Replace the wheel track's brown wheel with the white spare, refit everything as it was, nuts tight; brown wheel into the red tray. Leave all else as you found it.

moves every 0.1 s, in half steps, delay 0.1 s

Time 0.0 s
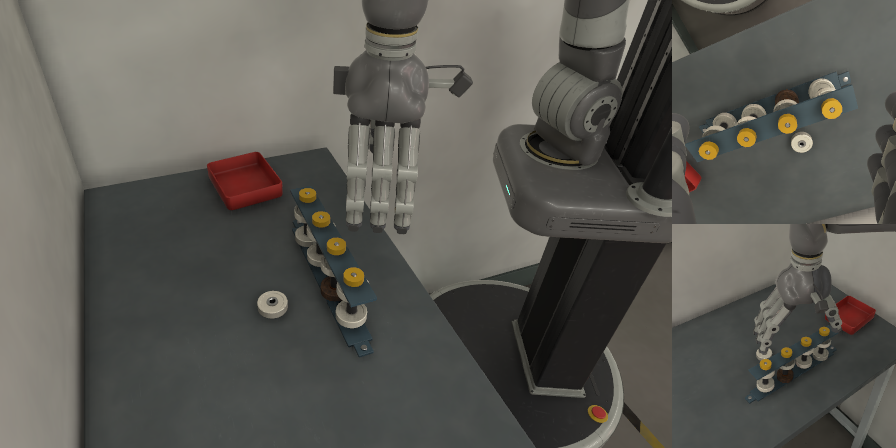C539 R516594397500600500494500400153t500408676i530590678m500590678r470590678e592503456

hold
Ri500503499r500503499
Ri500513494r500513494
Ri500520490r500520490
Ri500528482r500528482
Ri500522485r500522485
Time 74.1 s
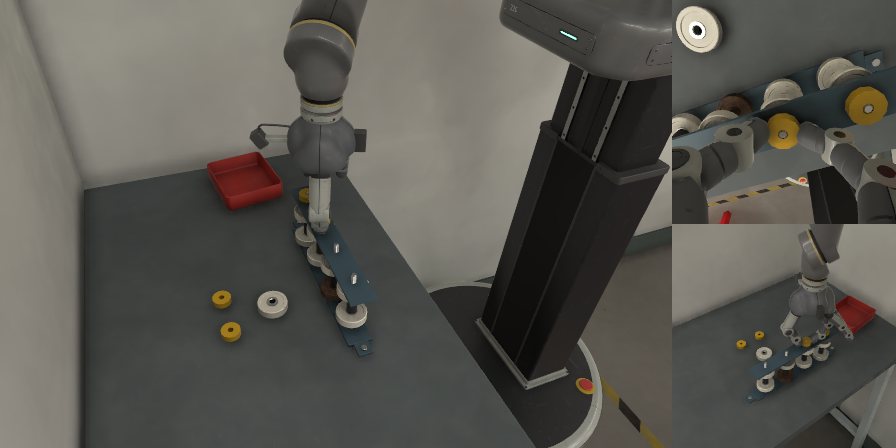C539 R496623413500600500502500600021t500476674i530614666m500520676r470614665e532462415

R499500502500468500500i500492505r500492505
R499500502500464500500i500492505r500492505
R499500502502460501500i500492505r500492505
R499500502502458501500i500492504r500492504
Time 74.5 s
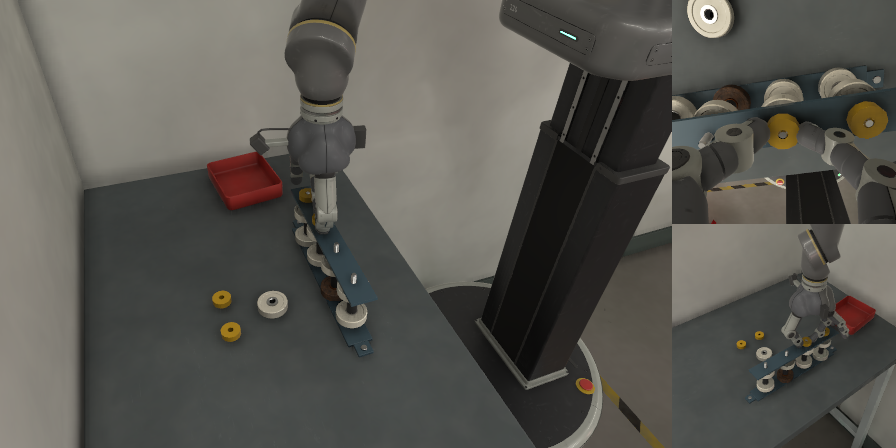C539 R496623413500600499478501598021t500476674i530605672m500520676r470604671e531462417

R499500502500454500500i500495502r500491504
R499500502500450500500
R499500502500446500500i500496502r500496502
R499500502500442500500
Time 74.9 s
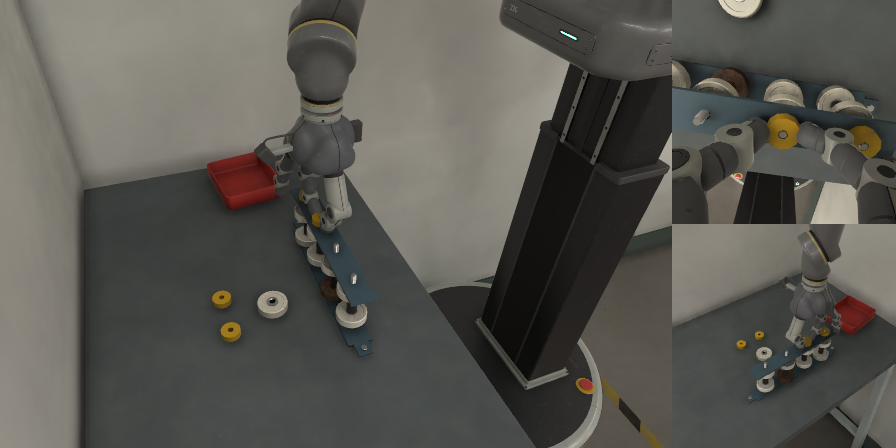C539 R496623413500600500449500586021t500476674i530598675m500520676r470596675e529461420

R499500502500444500500
R499500502502452501500
R499500502502472501500
R499500502500490500500
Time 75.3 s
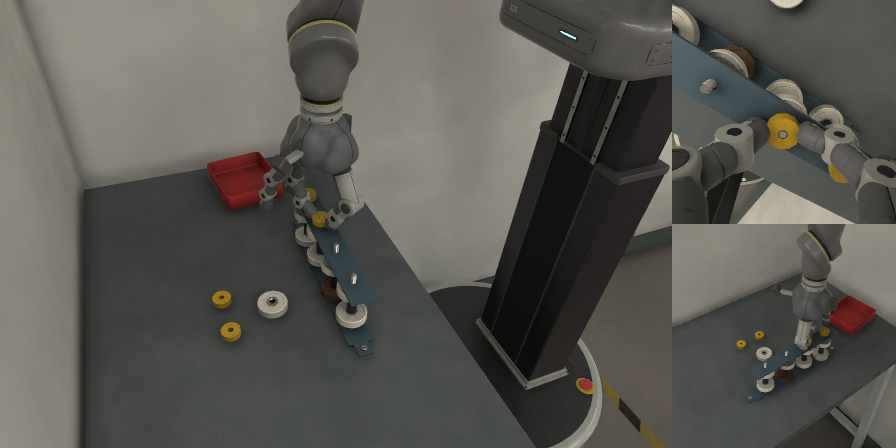C539 R496623412500600500418500557021t500476674i530595677m500520676r470594676e528461423

hold
hold
R499498502500478500500t500529487m500460478
R499496502500452500500t500524491i500499500m500466484
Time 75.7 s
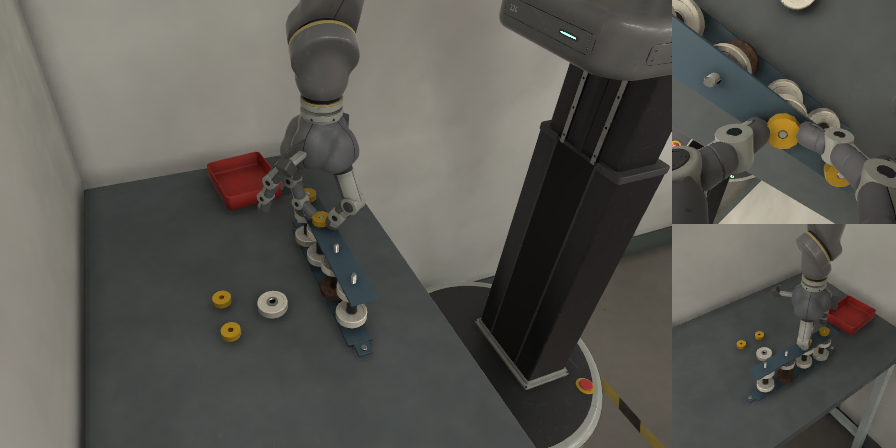C539 R496623412500600500415500553021t500476674i530595677m500520676r470594676e527461424

R499496502500426500500t500519493m500472488
R500496500500404500500t500517494m500476490
R500496500500394500500t500515495m500479492
R500496500500392500500t500513496i500501500m500481493e485500536
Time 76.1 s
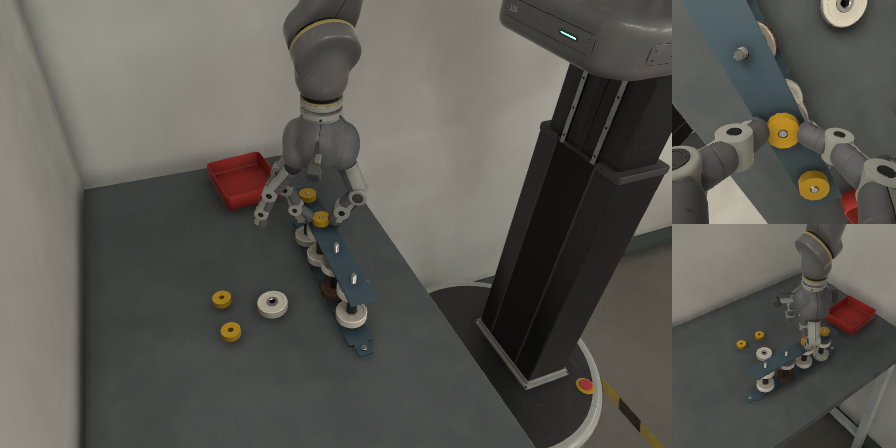C539 R496623412500600500400500493022t500476675i530593677m500521677r470594676e525461430

R500498500500394500500m500482493
R500498500500394500500t500512496m500483493
R500498500500394500500t500511496m500484494
R500498500500394500500
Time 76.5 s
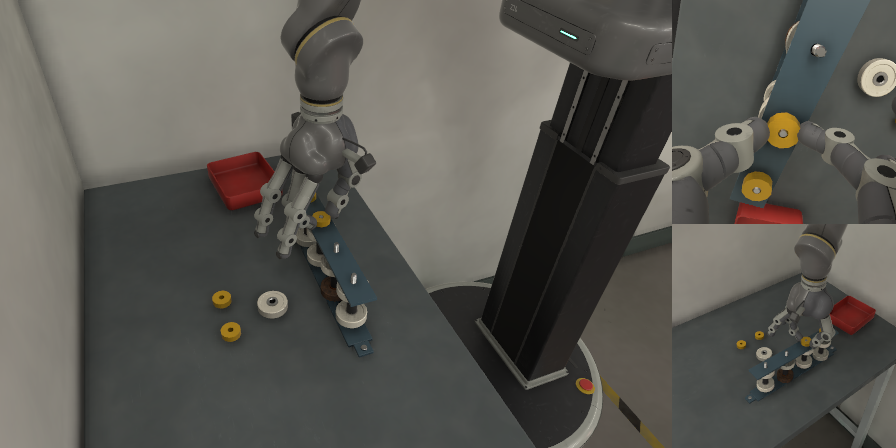C539 R496623412500600500438500422022t500476675i530595677m500521677r470594676e522462437

R500498500500394500500
R502498501500394500500m500485494
R502498501500394500500
R502498501500394500500t500510497
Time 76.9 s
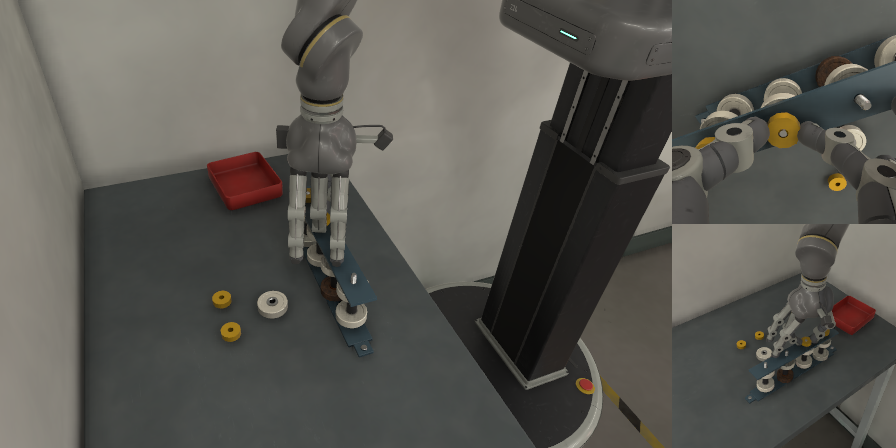C539 R496623412500600500515500401023t500476675i530595677m500521677r470594676e519463445

R502498501500394500500
R502498501500396500500
R502498501500396500500
R502498501500398500500
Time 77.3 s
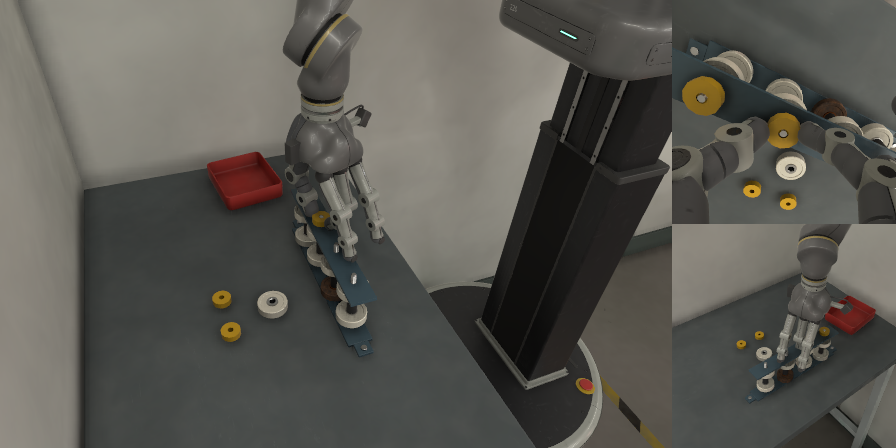C539 R496623412500600500583500444023t500475675i530595677m500521677r470594676e516466453

R502498501500398500500
R501498503500398500500e491514535
R501498503500400500500e491518542
R501498503500404500500e486528556
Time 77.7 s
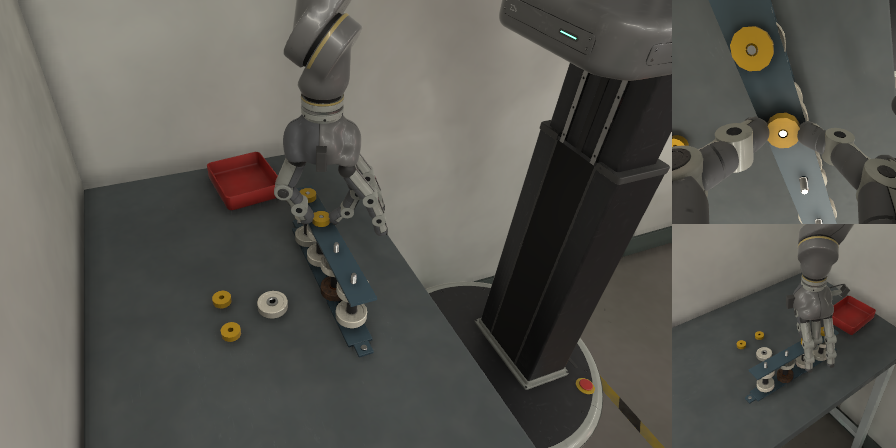C539 R496623412500600500598500519023t500475675i530595677m500521677r470594676e514469461

R501498503500416500500e487528554
R499498502500434500500
R500498500500458500500
hold
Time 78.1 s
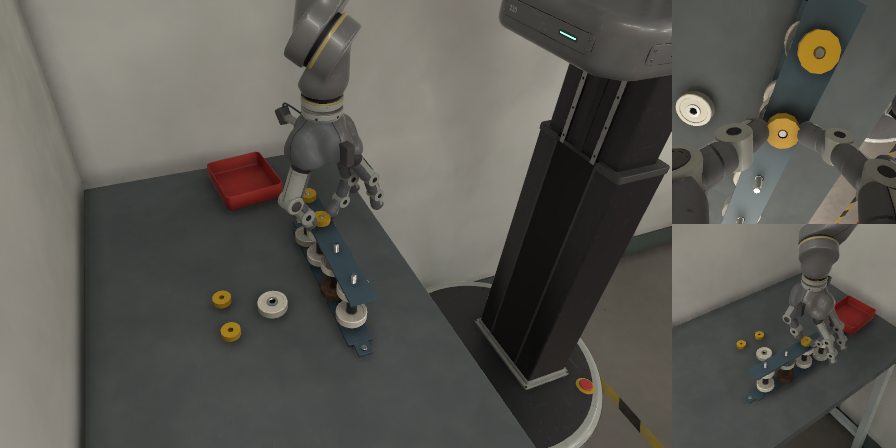C539 R496623413500600500571500570023t500475676i530595677m500521677r470594676e512473468

R501498503500498500500
hold
Rm500486495
Rt500505498m500493498
R499496502t500499500m500501500
Rt500498500m500502500
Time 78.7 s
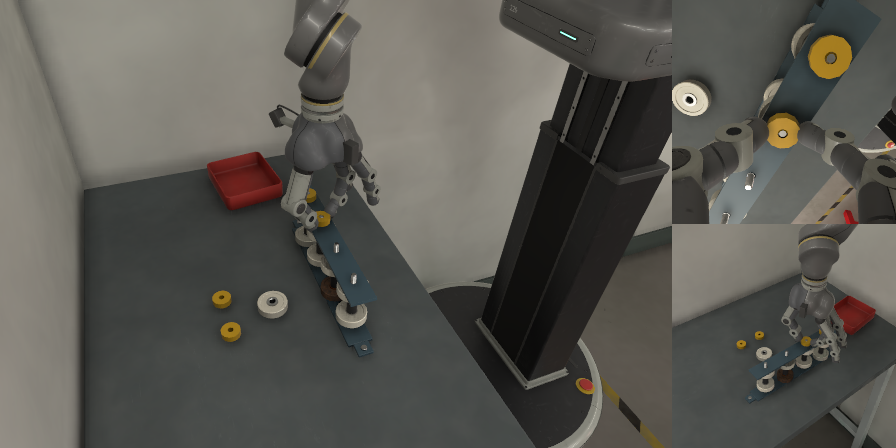C539 R496623413500600500569500573024t500475676i530595677m500521677r470594676e512473468

Rt500497500m500503500
R502498501500514500500t500496500m500503500
R503500499500536500500m500503500
R501500498500564500500i500510495m500503500r500510495e505484475
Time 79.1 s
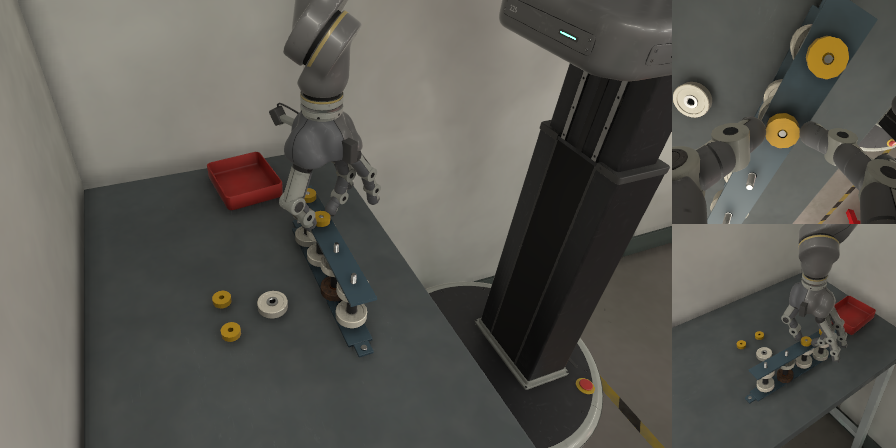C539 R496622413500600500575500567030t500471676i530595677m500525677r470594676e513472467

R501500498500588500500i500517491m500503500r500517491e516466436
R501500498500598500500t500499500i500519489r500517491e523462424
R499498497500602500500i500515490m500502501r500516490
R500498500500604500500i500511491r500515489
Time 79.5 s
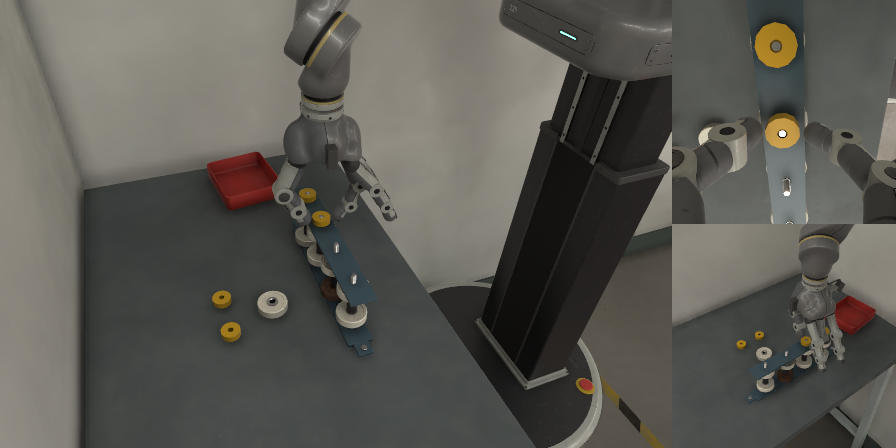C539 R496622412500600500600500506035t500470676i530611668m500528677r470611668e516466454

R499500502500604500500i500510491
R500502500500606500500i500508493r500507494
R499500497500608500500r500503497
R500500500500606500500i500503498r500502498
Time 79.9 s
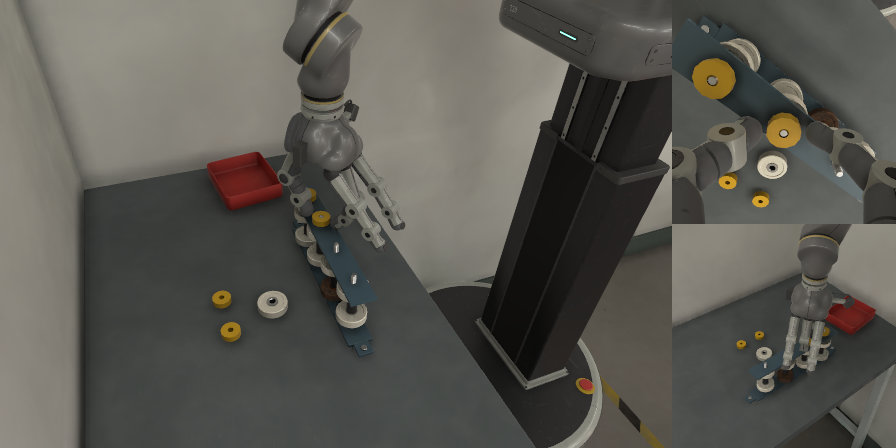C539 R496622412500600500572500430037t500469676i530623658m500529678r470623658e519463446

R499500502500606500500
R500500500500606500500
R500500500500606500500
R500500500500606500500
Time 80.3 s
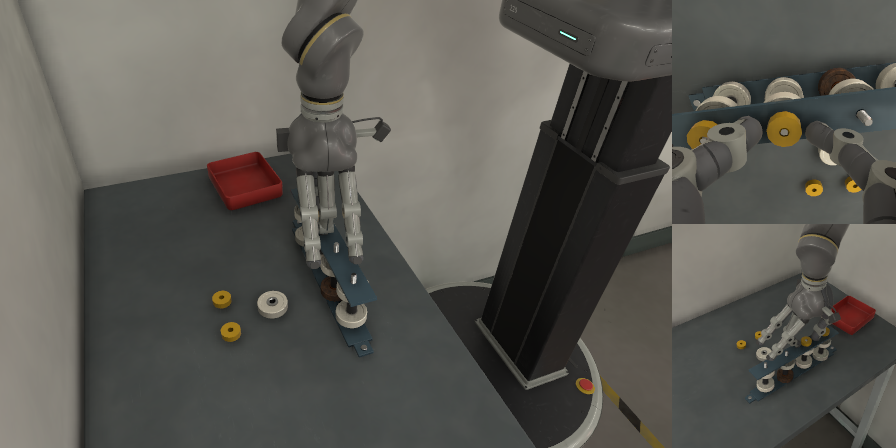C539 R496622412500600500498500400037t500469676i530625657m500529678r470624657e522461438

R500500500500606500500
R500500500500606500500
R499500502500606500500
R499500502500606500500
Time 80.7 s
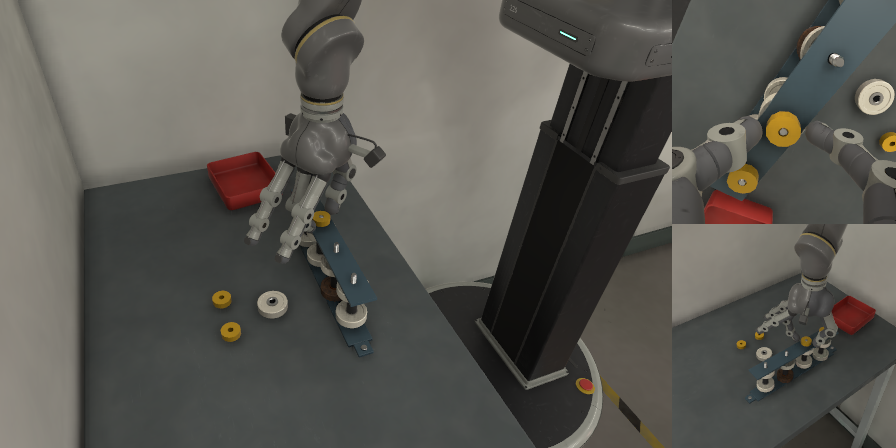C539 R496623412500600500424500435037t500469676i530625657m500529678r470624657e525461431

R500500500500606500500
R500500500500606500500
R500500500500606500500
R501500503500606500500
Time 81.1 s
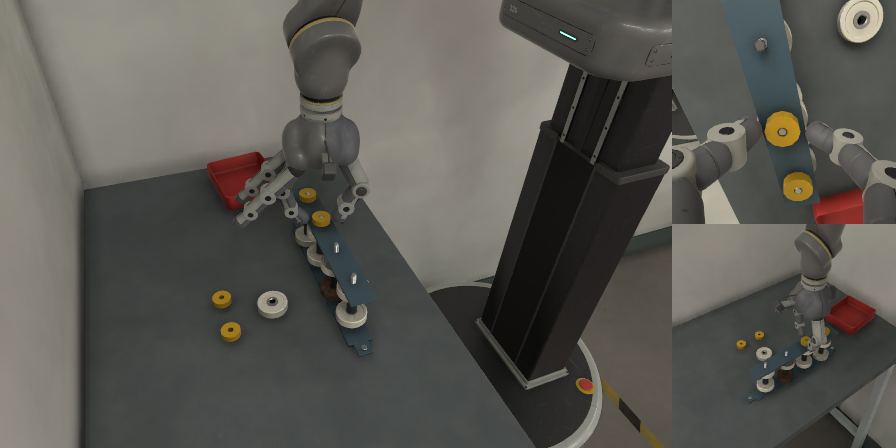C539 R495623413500600500401500512037t500469676i530625657m500529678r470624657e528461424

R501500503500606500500
R502500501500606500500
R503500499500606500500
R503500499500606500500
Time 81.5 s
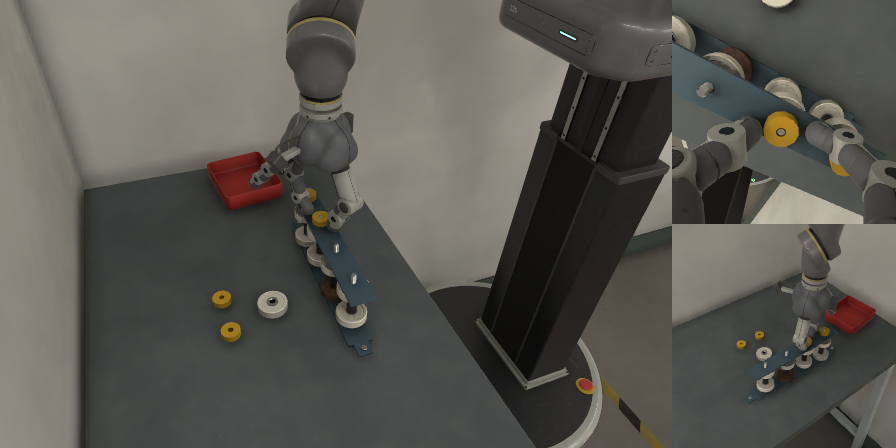C539 R496623413500600500442500582037t500469676i530625657m500529678r470624657e532461417

R500500500500606500500
R500500500500606500500
R501500498502606501500
R503500499502604501500
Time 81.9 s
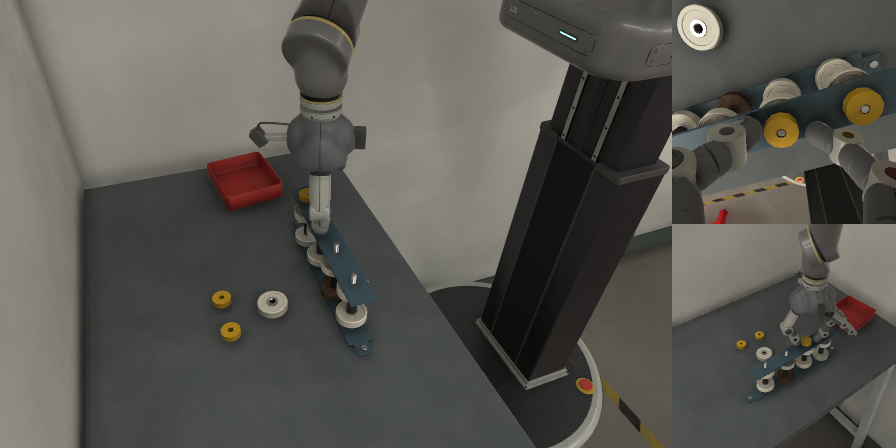C539 R496623413500600500521500598037t500469676i530625657m500529678r470624657e537464407

R501500498500606500500
R500500500500606500500
R500500500500606500500e526522455
R500500500500596500500
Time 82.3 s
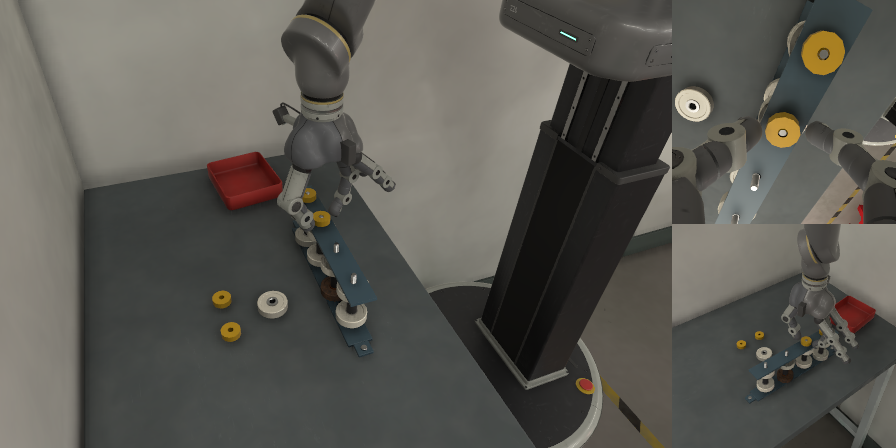C539 R496623413500600500587500550037t500469676i530625657m500529678r470624657e543468396

R500502500502574501500
R500500500502546501500
R500500500500520500500
hold
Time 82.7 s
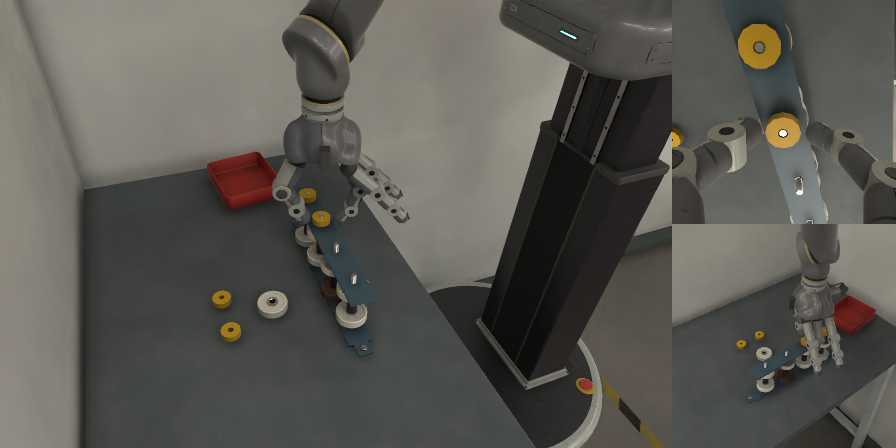C539 R496623412500600500600500503037t500469676i530625657m500529678r470624657e546471391

hold
hold
Rt500505500m500494500
hold
